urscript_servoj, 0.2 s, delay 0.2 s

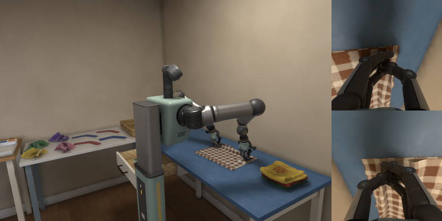R joints 100 30 -124 97 -52 -11 -25, 610 -175 866, 31 2 -95, -95 0 -31, 0, tips 0 2 141, 23 -4 141, 0 16 149, -23 -2 143. L joints 98 27 -124 96 -47 -21 -25, 640 150 866, 46 -1 -89, 89 -2 46, 0, tips 0 -2 140, 23 6 141, 0 -13 149, -23 4 143. Torso joints 752. Base. Camera -656 -1152 1559, 50 84 -21, 85 -52 -5
servoj([1.7454, 0.5313, -2.1696, 1.6949, -0.8994, -0.1935, -0.4367]) # right
rq_move(255) # right
set_thumb([0.000, 0.002, 0.141]) # right
set_index([0.023, -0.004, 0.141]) # right
set_middle([0.000, 0.016, 0.149]) # right
set_ring([-0.023, -0.002, 0.143]) # right
servoj([1.7108, 0.4784, -2.1700, 1.6834, -0.8268, -0.3752, -0.4380]) # left
rq_move(255) # left
set_thumb([0.000, -0.002, 0.140]) # left
set_index([0.023, 0.006, 0.141]) # left
set_middle([0.000, -0.013, 0.149]) # left
set_ring([-0.023, 0.004, 0.143]) # left
set_torso([0.752])
set_base([0.000, 0.000, 0.0000])

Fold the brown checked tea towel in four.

servoj([1.7426, 0.5311, -2.1708, 1.6885, -0.8954, -0.1922, -0.4421]) # right
set_thumb([0.000, 0.015, 0.133]) # right
set_index([0.023, -0.003, 0.141]) # right
set_middle([0.000, -0.006, 0.140]) # right
set_ring([-0.023, -0.004, 0.142]) # right
servoj([1.6980, 0.4821, -2.1563, 1.6745, -0.8303, -0.3810, -0.4499]) # left
set_thumb([0.000, -0.014, 0.133]) # left
set_middle([0.000, 0.008, 0.140]) # left
set_ring([-0.023, 0.007, 0.141]) # left
set_base([0.000, 0.000, 0.0001])
